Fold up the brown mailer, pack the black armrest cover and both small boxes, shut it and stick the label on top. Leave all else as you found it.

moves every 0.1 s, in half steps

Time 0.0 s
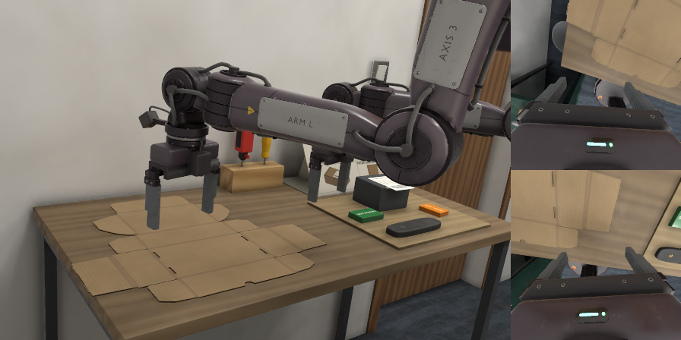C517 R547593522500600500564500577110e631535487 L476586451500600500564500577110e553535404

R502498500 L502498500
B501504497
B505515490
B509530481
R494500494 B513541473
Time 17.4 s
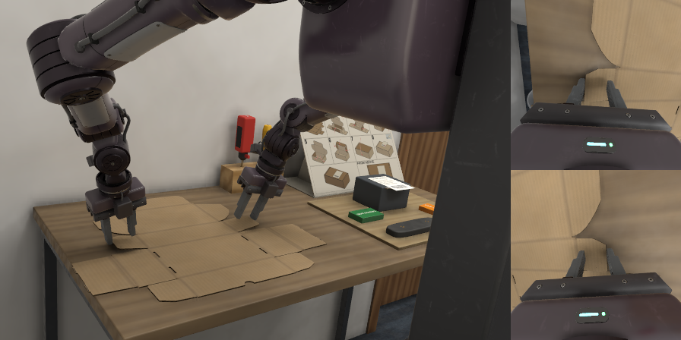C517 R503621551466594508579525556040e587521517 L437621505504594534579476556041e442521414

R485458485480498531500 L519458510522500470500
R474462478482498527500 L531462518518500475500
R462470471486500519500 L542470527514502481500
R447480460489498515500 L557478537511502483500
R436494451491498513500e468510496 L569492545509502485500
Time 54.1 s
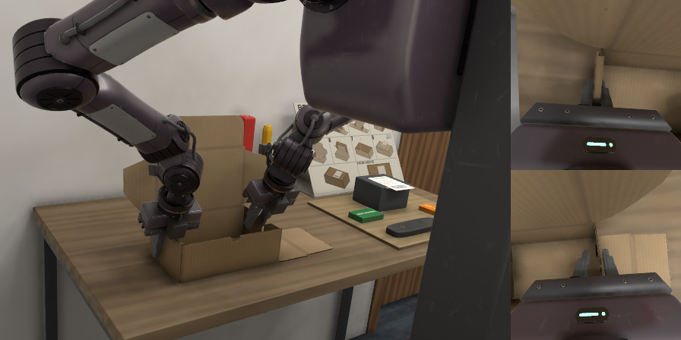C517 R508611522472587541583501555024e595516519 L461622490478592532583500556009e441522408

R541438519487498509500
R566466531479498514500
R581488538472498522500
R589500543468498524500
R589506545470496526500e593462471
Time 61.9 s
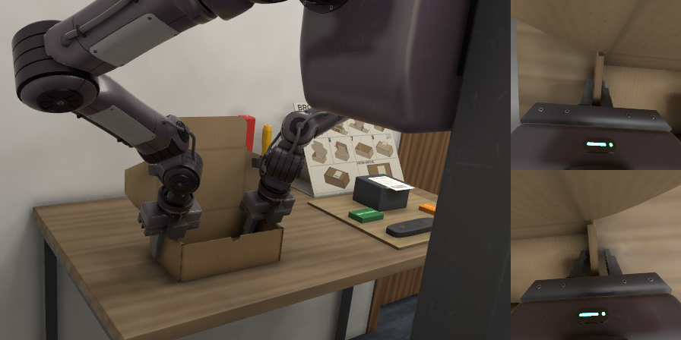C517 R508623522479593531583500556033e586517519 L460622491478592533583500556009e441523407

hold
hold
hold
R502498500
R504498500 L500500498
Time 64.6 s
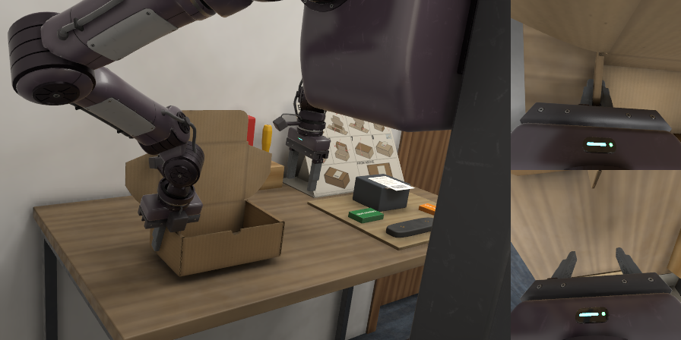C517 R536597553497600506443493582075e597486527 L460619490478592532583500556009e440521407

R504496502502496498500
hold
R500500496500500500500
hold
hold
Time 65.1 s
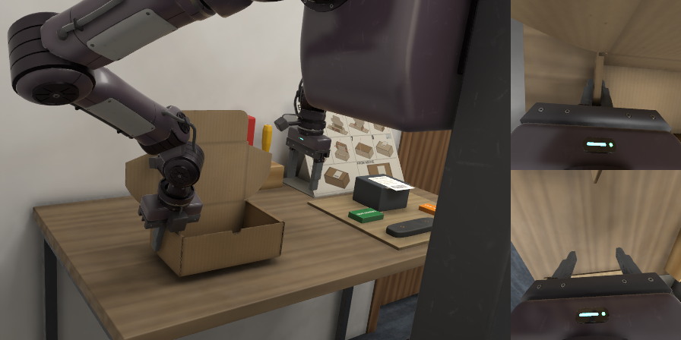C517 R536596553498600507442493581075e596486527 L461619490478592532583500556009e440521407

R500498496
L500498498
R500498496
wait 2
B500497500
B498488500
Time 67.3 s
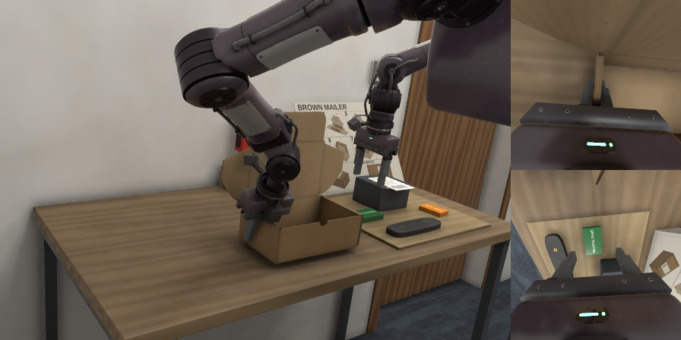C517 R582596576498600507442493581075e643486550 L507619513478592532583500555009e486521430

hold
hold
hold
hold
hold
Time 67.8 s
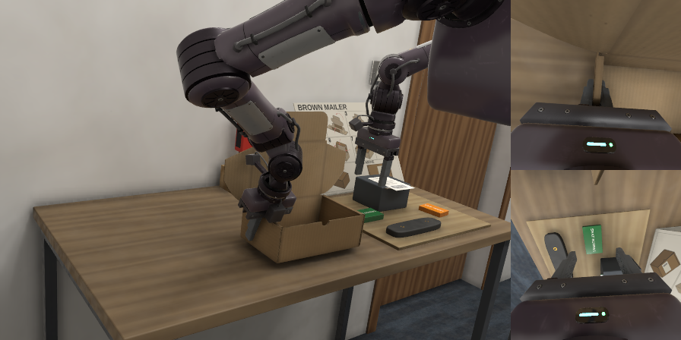C517 R583597576497600507442493581075e644486550 L508619514478592532583500555009e486521431

hold
R504514500 L497502516500498500500
R508532503 L493506534500496500500
R510540503 L491512539500496500500
R508536503 L491516533502496500500
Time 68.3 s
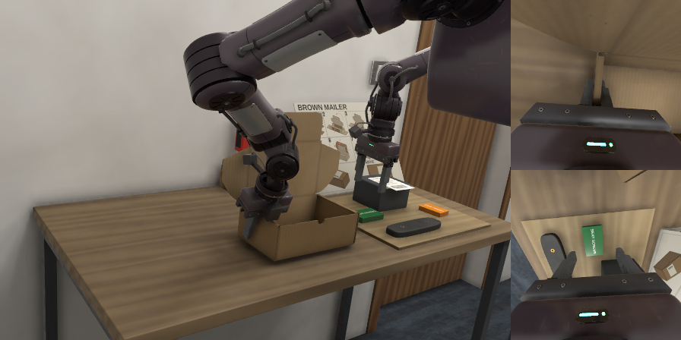C517 R584602577498600506442493581075e643489549 L506621520477592531582501557009e489522435

R504520500502500500500 L497512518
L500508502500500500515
L500504496500500500500
hold
hold
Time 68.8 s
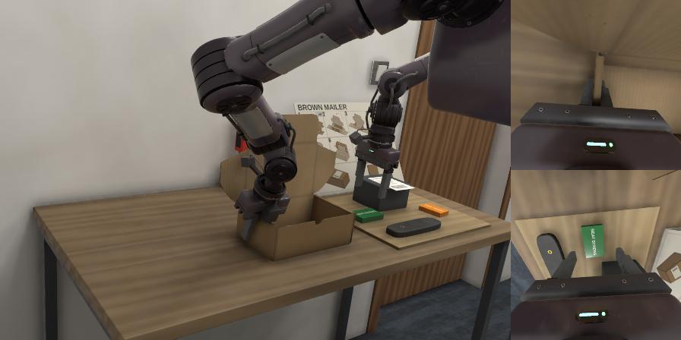C517 R585605577498600507442493581075e642491549 L505622523477592532581500558009e491523437

hold
hold
hold
hold
hold
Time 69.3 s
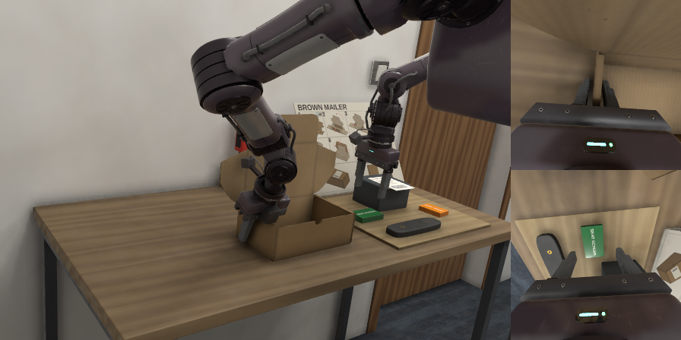C517 R585605577498600507442493581075e642491549 L506623522477592532581500558024e491524437

hold
hold
R502498498
hold
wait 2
R500520498 L500480498
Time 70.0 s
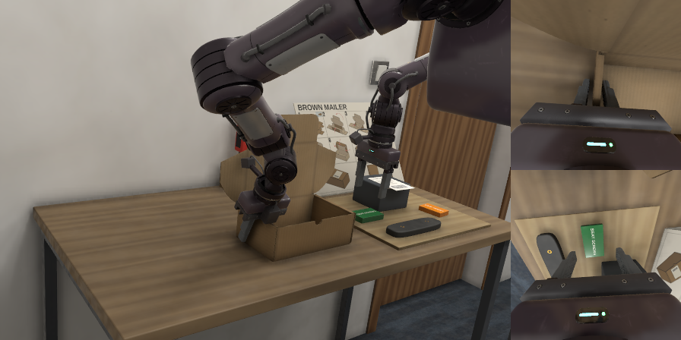C517 R585605577498600507442493581075e642491549 L506623522477592532581500558024e491524437

R502546498 L498458496
R504566496 L496428494500504500500e477470492
R502570496 L491404489502510500500e467458481
R502554496 L476400474506526498500e454446446
R500530496500500500460 L467416455506538498500
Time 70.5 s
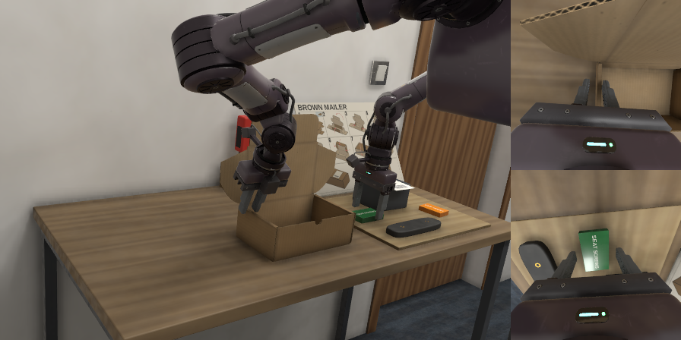C517 R586621578498600507442493581075e637500548 L503603520481591536587499550024e483514430

R500512496502500500460 L475448464506528498500
R500502496502502500460
R504500500500502500460
R504500502500500500460
R504500502500500500490
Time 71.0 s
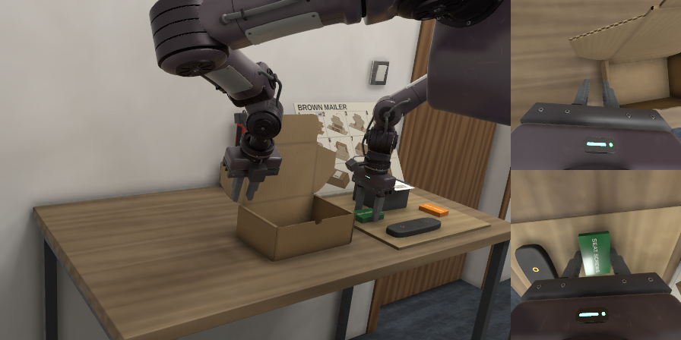C517 R585623577498600507443493582051e636502547 L500597515486590541592497539024e479510421

R502500498500500500490
R502500498500500500490
hold
hold
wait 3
R502490498 L476468468506532498500
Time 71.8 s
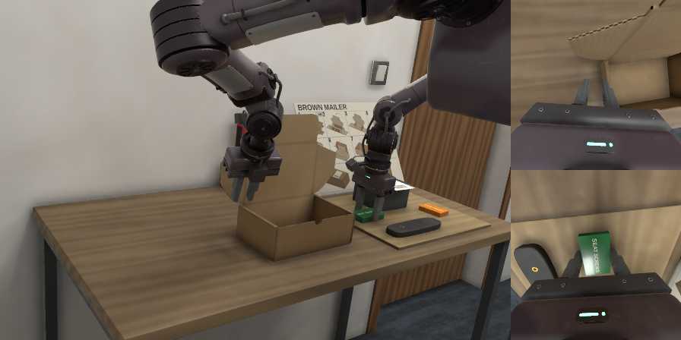C517 R585623577498600507443493582051e636502547 L500596515488590541593497535024e479510421

R502474498 L452440440512562497506
R500442496 L444428448516576497500
R499414492e517450511 L454430476518580497500
R501406484 L463434513518584495500
R502412470 L469438538518588495500
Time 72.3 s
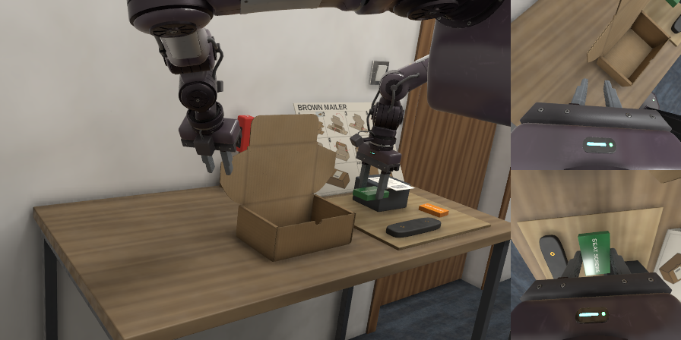C517 R586604574498600508443492582051e643491549 L487578509526583550592494462030e475497402

R497438442 L472440548516586497500e493478590
R482462416 L477444542516580497500e500468608
R455484410 L484454529512560497500
R426494416e432510501 L491468513508536499500
R408500421e402514496 L496484504504518498500
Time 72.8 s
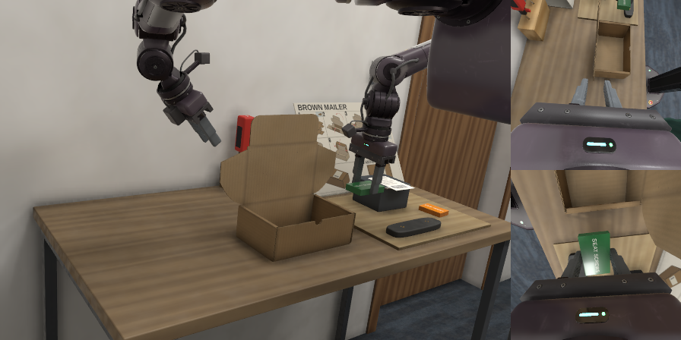C517 R576597556498600507443493582051e640488550 L481567518552577537559499419030e475490423

R399502426e396518490
R399504428e397522482
R399502428e394524472
R401504428e396520464
R401504430
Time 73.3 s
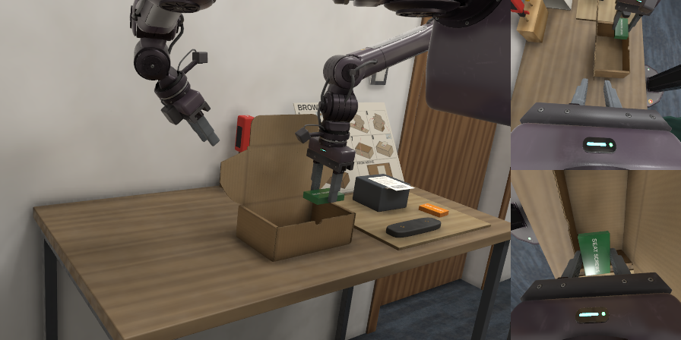C517 R545599534498600507443493582051e613493544 L481567518553576536557499418030e475490425

R405504432
R412500439
R435500453
R460500471
R485500487
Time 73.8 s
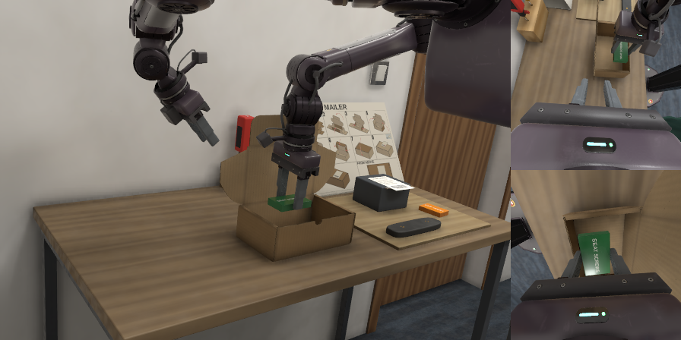C517 R527599522498600507443493582051e593497531 L480567517553576536557499418030e475490425

R500498496
hold
R504498500500502500500
hold
hold
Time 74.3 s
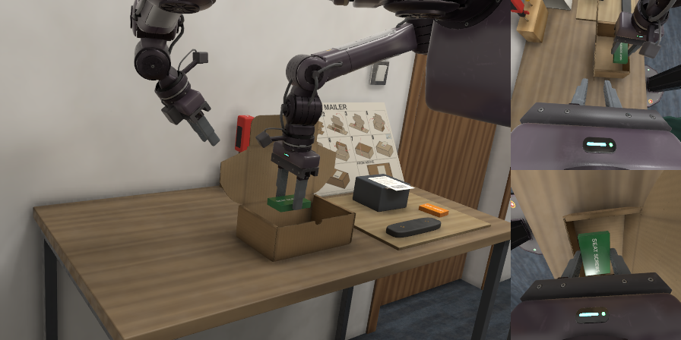C517 R526599521498600507443493582051e593498531 L481567518553576536557499418030e475490425

hold
hold
L506498498
R506498502 L508496499
hold
hold
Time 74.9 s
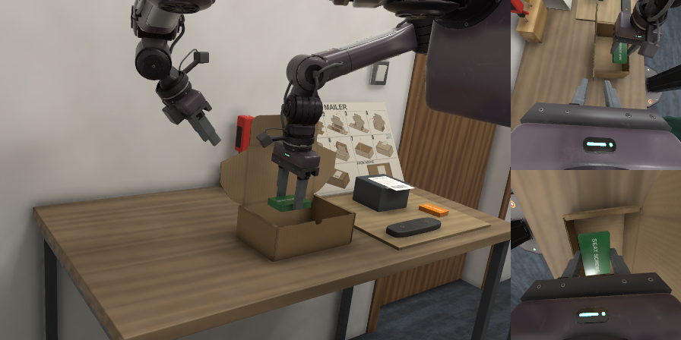C517 R527599522498600507443493582051e593498531 L481567518553576536557499418030e475490425

hold
R502516502500498500500
R500540506
R500572506e482538471
R502590506500498502500e477550462
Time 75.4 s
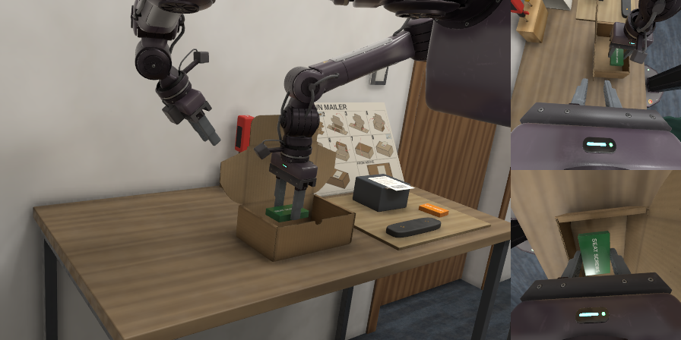C517 R526606523499600507443493582051e591502528 L481566518553576536557499418030e475490425

R502582502
R502562500
R504538498
R504518498502500500512
R504506500
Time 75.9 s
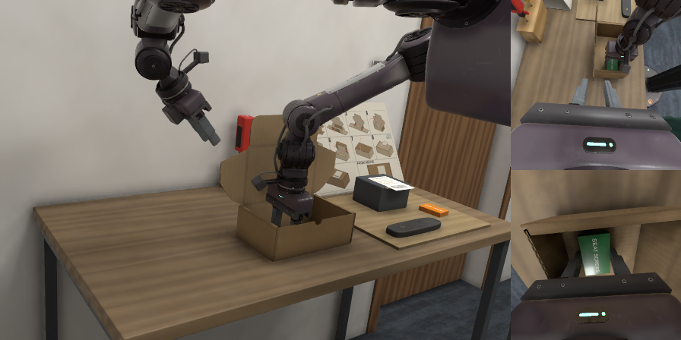C517 R526624523498600507442493581051e589511521 L481567518553576536557499418030e475490425

R502500500500500500500
hold
hold
L504498500
hold
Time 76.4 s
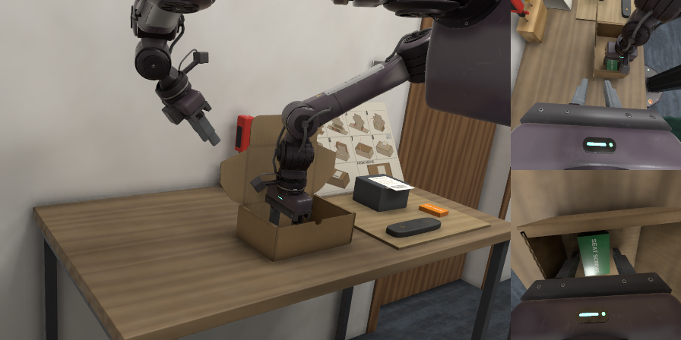C517 R526624523498600507442493581063e588512520 L481567518553576536557499418030e475490425

hold
R504478498
R504456498
R504426500
R508404503500500500508
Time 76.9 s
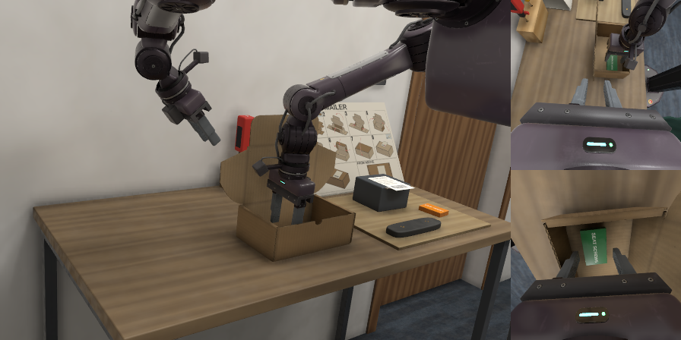C517 R526612523498600507442493581063e590506525 L481567518553576536557499418030e475490425

R523406514500506500500e527442544
R546424526498512502500
R573454546498518502500
R594480561500524502500
R605492566500526502500
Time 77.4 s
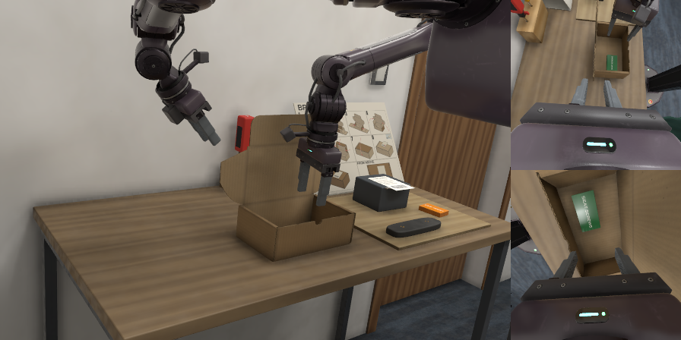C517 R543598535497600508455492589071e607496541 L481566518553576536557499418030e475490425

R605494566500526504500e601484542
R605494566500528504500
R605494566500528502500
R605494566500526502500
R605494568500526504500
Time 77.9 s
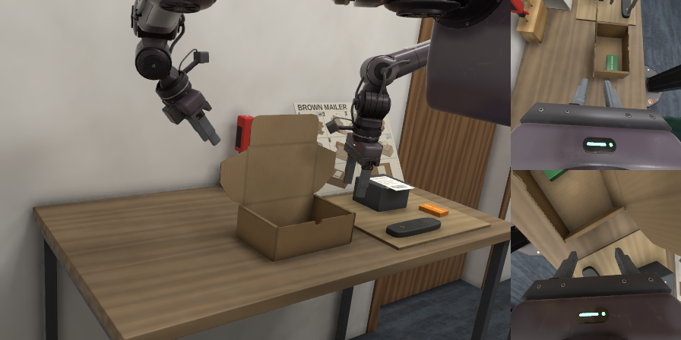C517 R571597554496600509480491598071e637492549 L481567518553576536557499418030e475490425

R605496568500528504500e592486499
R605496568500532504500
R603498568500536504500
R603502568500540504500
R601504570500544504500
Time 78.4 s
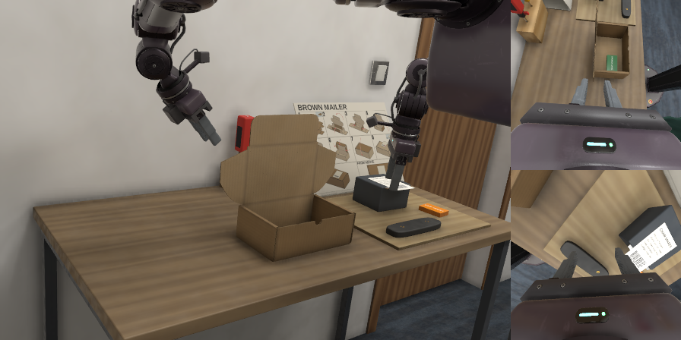C517 R600597573495599510514491599071e662490546 L482566518553576536557499418030e475490425

R601504570500548506500e552496482
R601502570500548506500
R601502572502548506500
R601504570502548506500
R599504568500546506500
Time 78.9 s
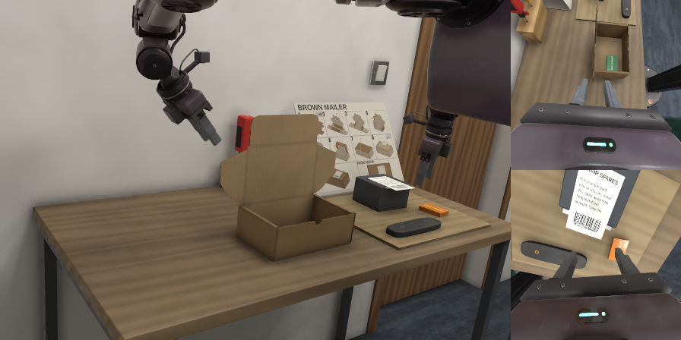C517 R627598594494599512557494582071e676490540 L482566518553576536557499418030e475490425

R588514561500540504500
R570524550502534504500
R544528529502522502500
R519524510e479510512
R504514500500502500500
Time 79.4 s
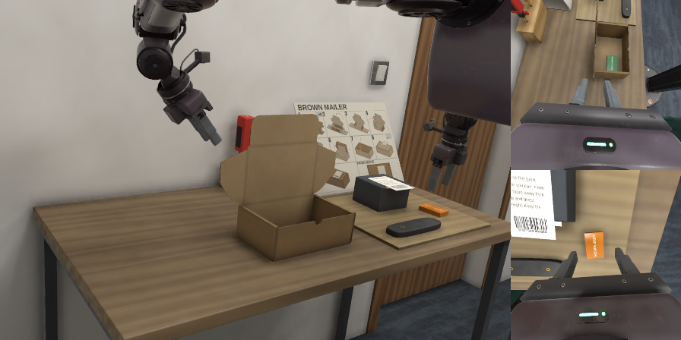C517 R641605603494599513573496568071e676493540 L482566518553576536557499418030e475490425

hold
hold
hold
hold
hold
R498496496
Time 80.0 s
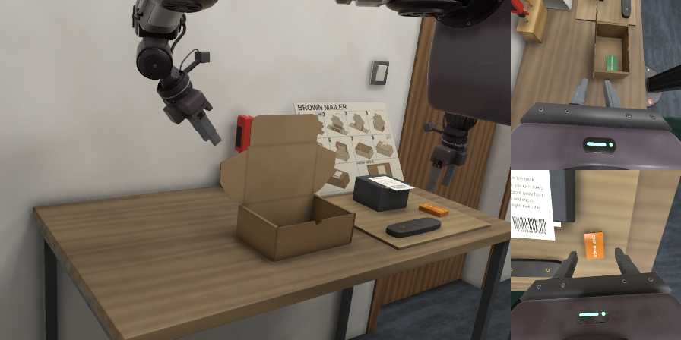C517 R641605603494599513574496567071e676493540 L482566518553576536557499418030e475490425

R496496496
R496498496
hold
hold
R500520496
